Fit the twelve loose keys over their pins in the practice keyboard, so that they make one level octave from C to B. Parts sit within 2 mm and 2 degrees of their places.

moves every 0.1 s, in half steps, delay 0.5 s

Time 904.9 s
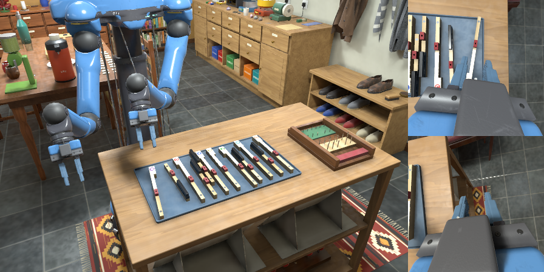C532 R392667445527579445410500455035e374668540 L447656479517578440404500472033e453657575

hold
hold
hold
L505520482
L512536463
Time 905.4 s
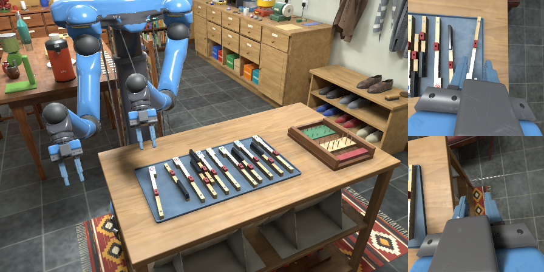C532 R392667445527579445410500455035e374670538 L447657479517578440404500472033e453659574

L517550446
L519560433
L520564430
L519562431
L515550445
L511534461
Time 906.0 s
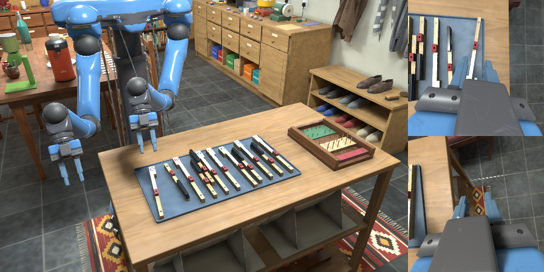C532 R392666445528579445410500455035e374670538 L449661474518578441404500472033e454657573

L505518478
hold
hold
R502504496
hold
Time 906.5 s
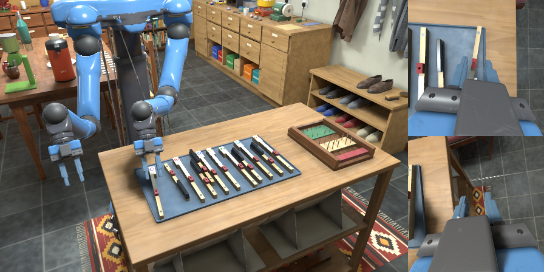C532 R392667445527579445410500455035e374670538 L454676458518579441404500472033e457649566

L501512494502500501500
L501522494
L501532494
L499542493
L499542493
